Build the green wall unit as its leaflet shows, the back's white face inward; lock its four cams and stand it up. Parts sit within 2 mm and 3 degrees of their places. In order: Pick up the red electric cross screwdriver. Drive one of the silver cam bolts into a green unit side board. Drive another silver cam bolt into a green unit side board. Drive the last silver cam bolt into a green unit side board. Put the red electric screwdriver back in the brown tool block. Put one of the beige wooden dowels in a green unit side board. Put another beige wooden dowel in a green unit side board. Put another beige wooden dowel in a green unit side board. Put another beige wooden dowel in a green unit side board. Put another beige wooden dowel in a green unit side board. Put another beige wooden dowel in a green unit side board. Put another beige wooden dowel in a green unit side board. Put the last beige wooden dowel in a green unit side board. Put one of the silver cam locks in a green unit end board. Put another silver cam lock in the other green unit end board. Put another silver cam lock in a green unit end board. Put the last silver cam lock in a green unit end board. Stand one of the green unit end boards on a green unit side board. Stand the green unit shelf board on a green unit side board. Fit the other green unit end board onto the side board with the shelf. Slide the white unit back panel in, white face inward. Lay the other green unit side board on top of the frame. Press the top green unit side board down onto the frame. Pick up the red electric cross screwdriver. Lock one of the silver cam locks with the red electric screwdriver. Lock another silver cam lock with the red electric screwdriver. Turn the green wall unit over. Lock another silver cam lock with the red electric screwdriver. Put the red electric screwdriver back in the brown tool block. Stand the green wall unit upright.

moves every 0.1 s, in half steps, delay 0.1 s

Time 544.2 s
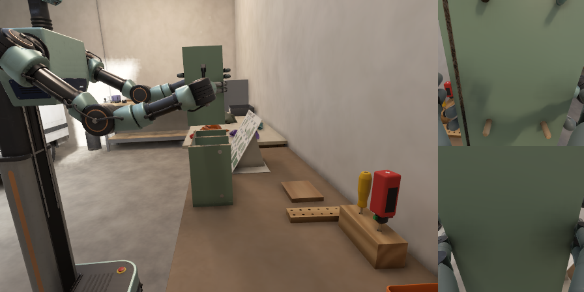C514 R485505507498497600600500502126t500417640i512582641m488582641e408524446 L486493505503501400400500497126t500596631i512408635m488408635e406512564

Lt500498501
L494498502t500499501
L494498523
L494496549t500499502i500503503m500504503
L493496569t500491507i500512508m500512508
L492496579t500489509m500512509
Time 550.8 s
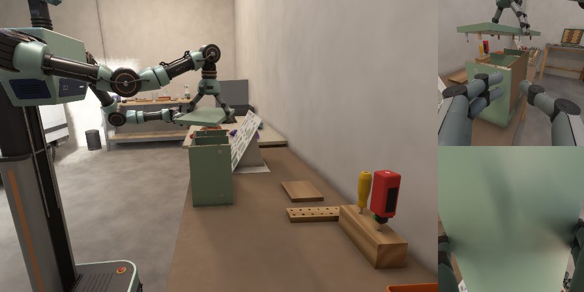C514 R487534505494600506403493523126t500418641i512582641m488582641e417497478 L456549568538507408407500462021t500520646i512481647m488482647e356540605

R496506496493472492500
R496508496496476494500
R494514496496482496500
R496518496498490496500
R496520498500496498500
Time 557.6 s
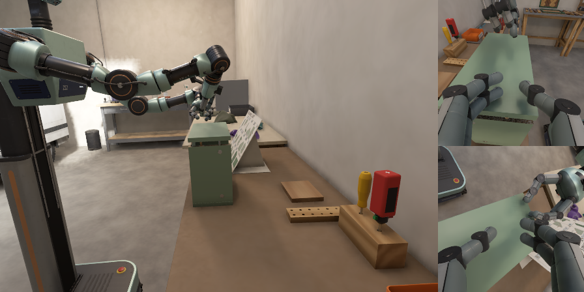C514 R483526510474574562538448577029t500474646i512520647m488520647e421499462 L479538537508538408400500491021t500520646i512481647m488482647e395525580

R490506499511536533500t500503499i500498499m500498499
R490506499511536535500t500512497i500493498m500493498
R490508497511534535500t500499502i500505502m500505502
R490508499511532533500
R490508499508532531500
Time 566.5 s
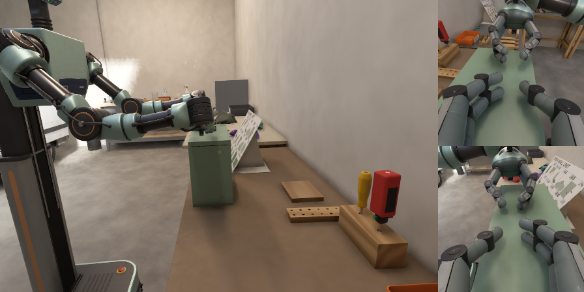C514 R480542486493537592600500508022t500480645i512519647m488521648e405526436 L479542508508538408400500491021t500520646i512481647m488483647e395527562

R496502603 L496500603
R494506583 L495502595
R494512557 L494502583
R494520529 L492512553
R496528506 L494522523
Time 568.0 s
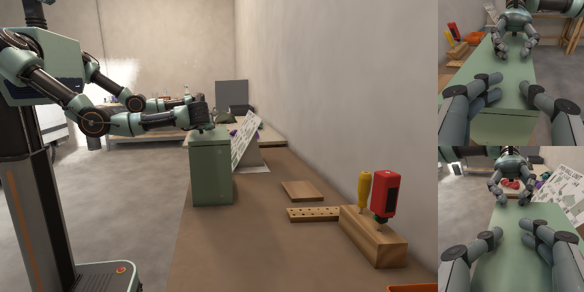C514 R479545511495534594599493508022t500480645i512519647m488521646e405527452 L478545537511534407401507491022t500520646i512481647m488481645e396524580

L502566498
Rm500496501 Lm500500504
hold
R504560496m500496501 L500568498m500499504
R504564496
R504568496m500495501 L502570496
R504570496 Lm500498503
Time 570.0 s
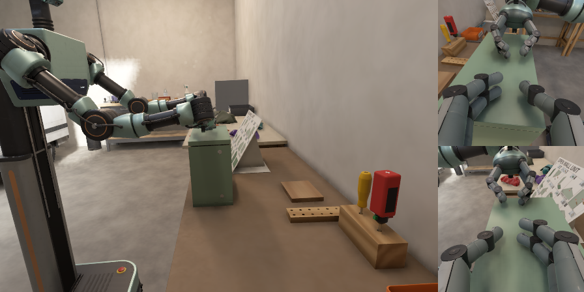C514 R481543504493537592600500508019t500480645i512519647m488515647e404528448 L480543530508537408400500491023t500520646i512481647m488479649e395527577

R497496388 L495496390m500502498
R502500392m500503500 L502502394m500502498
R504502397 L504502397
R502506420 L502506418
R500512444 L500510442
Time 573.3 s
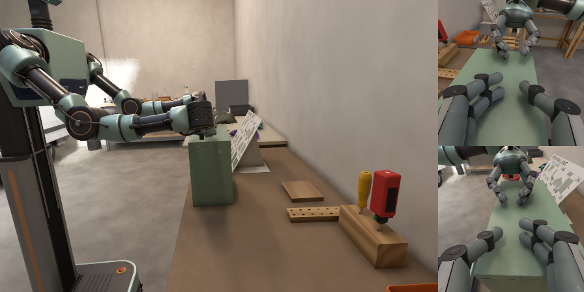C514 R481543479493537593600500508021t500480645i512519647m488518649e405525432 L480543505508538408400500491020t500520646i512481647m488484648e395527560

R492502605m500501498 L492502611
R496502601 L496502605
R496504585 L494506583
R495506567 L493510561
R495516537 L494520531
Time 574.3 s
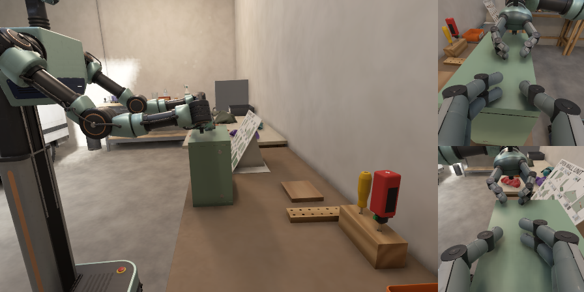C514 R479545511494536593600497508022t500480645i512519647m488520646e404527451 L478545537509536407400504492022t500520646i512481647m488481646e395525580

R502558498 L500566500
Rm500497501
Lm500501502
Lm500502502
Rm500496502 Lm500502503
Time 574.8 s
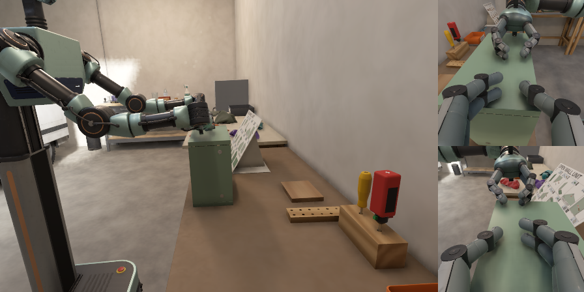C514 R479545511495534594599493508022t500480645i512519647m488521646e405527451 L478546537511534407401508491022t500520646i512481647m488480645e396524580

Rm500495502
hold
R504560498 L500568500
R504564500m500495501 L500570500m500501503
R502568500
R502572500
L502570498m500502503
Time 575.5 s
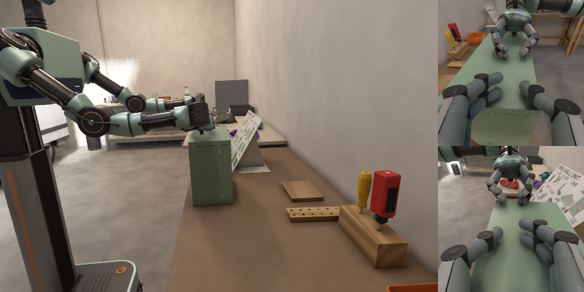C514 R479545511496534594599492507021t500480645i512519647m488519646e405527451 L478546537511534407401508491022t500520646i512481647m488481646e396524580

hold
hold
R500548498 L502548498
R500526498 L502526496
R502504496 L503504492m500502501
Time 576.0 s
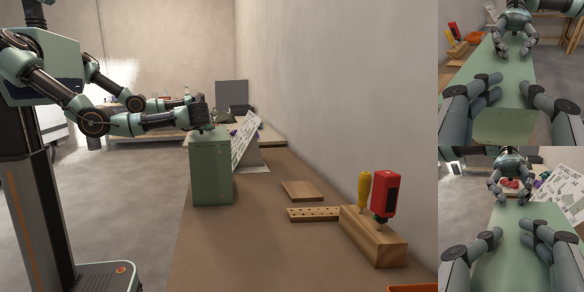C514 R479545511495535594600493507022t500480645i512519647m488519647e405527451 L478545537511535407401507491022t500520646i512481647m488481648e396524580

R501486486 L501486482
R498482452 L498482448
R496482416m500500499 L495484414m500498500
R492490394m500503499 L494490394m500498499
R497498388 L497496388m500498498
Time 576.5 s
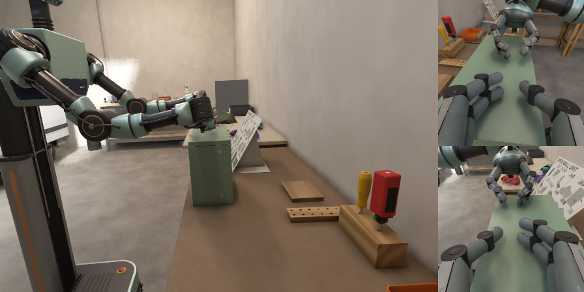C514 R480543499493538592600499507020t500480645i512519647m488515647e404528446 L479543526508537408400500492021t500520646i512481647m488483648e395527574

R501502390 L502500392
R504502399 L504504399
R502504416m500501500 L503506415
R499510438 L499508438
R498520468 L496518468
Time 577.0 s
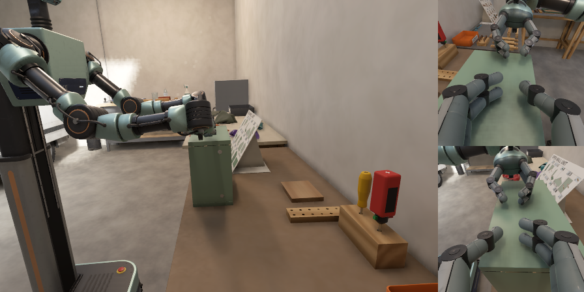C514 R481543473493537593600500508021t500480645i512519647m488518647e405523430 L480544499508538408400500492022t500520646i512481647m488481646e395526557

R497526492 L495526490
R496530502 L498530502
R496542502 L498542502m500500501
R498554502 L498552502
R498562500 L500562502
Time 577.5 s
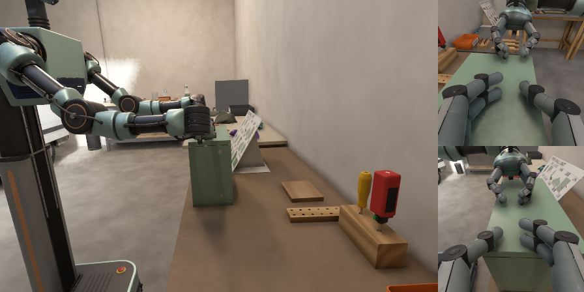C514 R480545470494536593600496508022t500480645i512519647m488519645e406521428 L479545496509535407400504491022t500520646i512481647m488481646e396524555

R498562502m500500502
Rm500499503 L502562504m500502502
R502560502m500498503
Lm500503502
Rm500498503
Rm500498503 Lm500503502
hold
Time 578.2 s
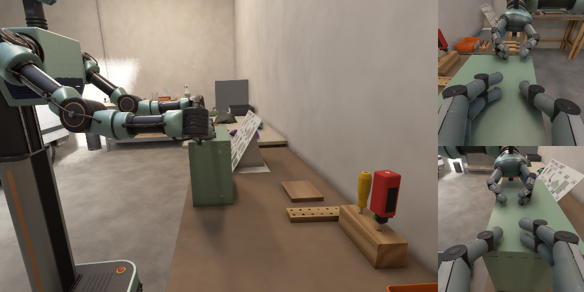C514 R480546470496535594599492508022t500480645i512519647m488520645e407520428 L479546496511534407401507491022t500520646i512481647m488480646e396524556

Rm500498503
R500564502m500498503 L502564502
R500566502 L502568502
Rm500498503 L502570502
Rm500498503 L502574502m500503502
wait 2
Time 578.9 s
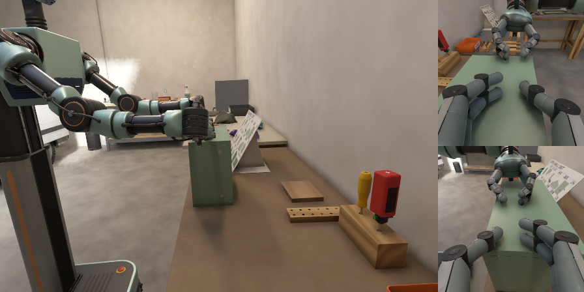C514 R480546469496535594599492507022t500480645i512519647m488519647e408520428 L479546496511533406401508491022t500520646i512481647m488481646e397524556

hold
R500544504 L500550502
R500522504 L500526502m500502502
R502496506m500497502 L502500500
R500474506 L500476500
R494456506 L496458500
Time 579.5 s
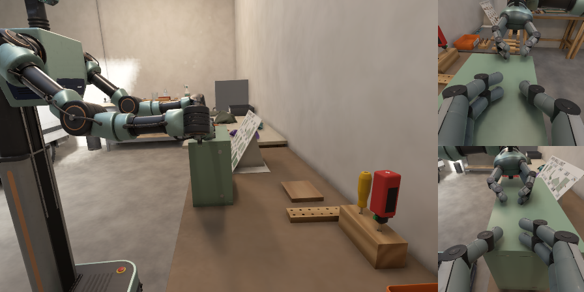C514 R481545469494537593600497507021t500480645i512519647m488517648e406522428 L480545496509536407400503491021t500520646i512481647m488483648e396525555

R490446505m500501498 L490446501m500498499
R486466503 L486464503
R492488503m500502498
hold
L502502502m500499499
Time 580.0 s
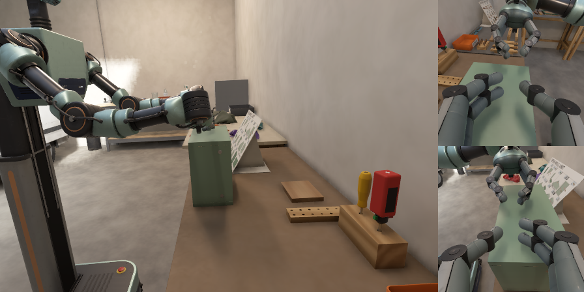C514 R480537470493537592600500508021t500480645i512519647m488518647e405522427 L479537496508538408400500491021t500520646i512481647m488482647e395525554

hold
hold
L492500503
R494500502 L494502504
L496502504
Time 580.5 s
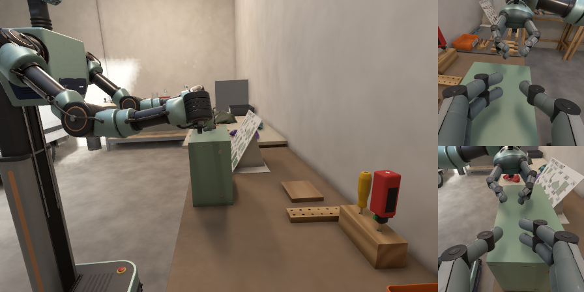C514 R480537470493537593600500508021t500480645i512519647m488519647e405522427 L480537496508538408400500491022t500520646i512481647m488482646e396525554

hold
hold
hold
B502499501
B507495503
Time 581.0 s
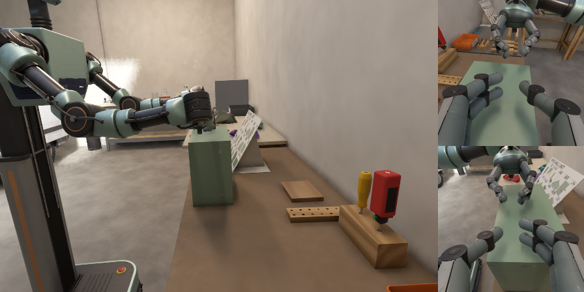C514 R480537470493537593600500508021t500480645i512519647m488519647e405522427 L480538497508538408400500491022t500520646i512481647m488482646e395525554

B514488506
B522482510
B530476513
B536472516
B542467519
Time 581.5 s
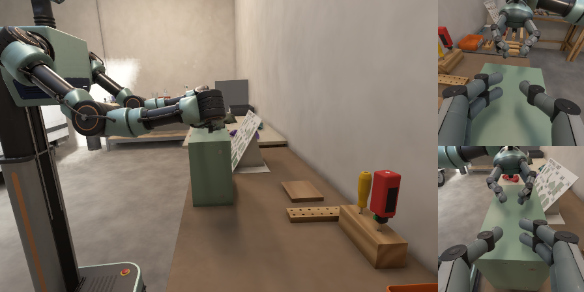C514 R490537469491537592599500510021t500480645i512519647m488519647e417521423 L489537495511537408401500489022t500520646i512481647m488482646e404524550

B546464521
B550461522
R496500500 B553459524
B555457525
B555457525
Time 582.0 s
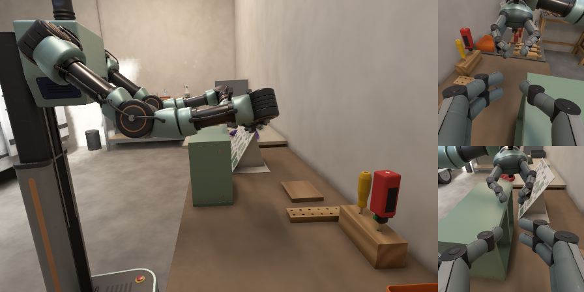C514 R520537465483537591598500518021t500480645i512519647m488519647e451522414 L516537491518538409402500481022t500520646i512481647m488482646e427525540

B555457524
B553459524
B551461523
B547464521
B542467519
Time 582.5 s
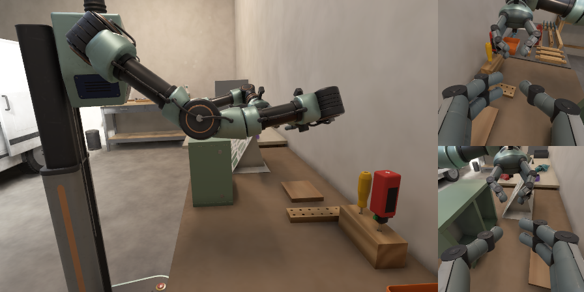C514 R554538463475537589596500527021t500480645i512519647m488519647e489522406 L548538489526538411404500472022t500520646i512481647m488482646e454525530

B535472516
B530476513
B523482510
B515488507
B507494504
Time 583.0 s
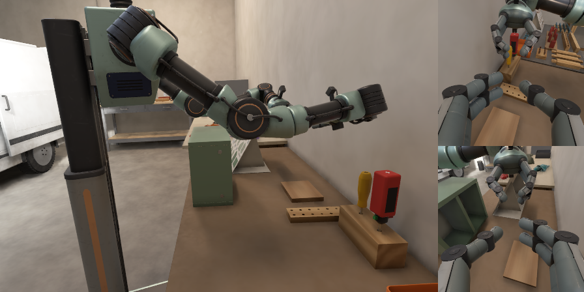C514 R576538464470537588595500532021t500480645i512519647m488519647e514522403 L569538489531538413406500467022t500520646i512481647m488482646e472525524

hold
hold
hold
hold
hold
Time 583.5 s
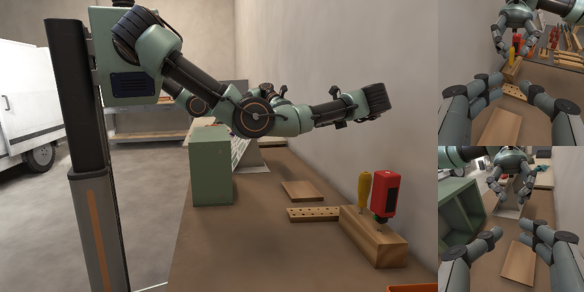C514 R577537464469537588594500533021t500480645i512519647m488519647e516522403 L570537490531538413406500466022t500520646i512481647m488482646e474525524

hold
hold
hold
hold
hold
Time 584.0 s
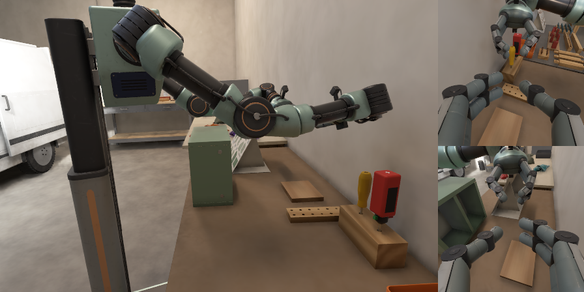C514 R578538464469537588594500533021t500480645i512519647m488519647e516522403 L570538490531538413406500466022t500520646i512481647m488482646e474525524

R504500480490502498500t500494500i500506500m500505500
R511504461481504494500t500486500i500514500m500514500
R519506442473506493500t500478500i500522500m500522500
R521508433469506492500t500479500i500522500m500522500
R521506429465508491500m500515499
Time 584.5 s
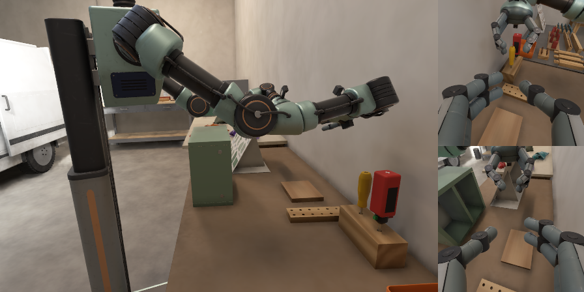C514 R580539457473548583595501531044t500469646i512530647m488529647e517520400 L570538490531538413406500466022t500520646i512481647m488482646e474525524

R521508429465508491500
R521508429465508491500t500497500
R519508428465508491500
R519508430465508491500m500501500
R519508430465510490500
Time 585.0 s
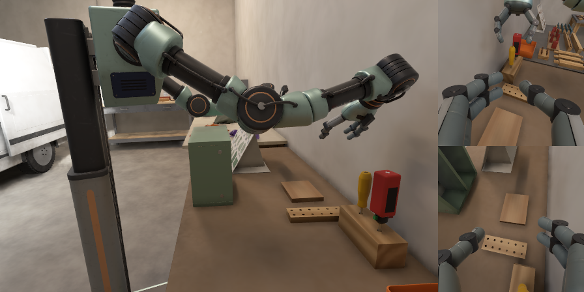C514 R587543437482573566597503523073t500455646i512545647m488544646e519516394 L570538490531538413406500466022t500520646i512481647m488482646e474525524

R519508430465510490500
R519510432465508491500
R519508432465508491500
R517508432465510491500
R512508433465510493500
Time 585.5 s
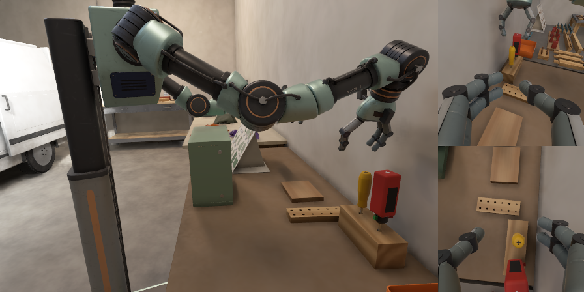C514 R593546417493591540599501514073t500454646i512545647m488545646e520514390 L570538490531538413406500466022t500520646i512481647m488482646e474525524

R510508433465508493500
R508508436464508495500
R507508440466508496500
R505504452472506497500
R500502465480504498500
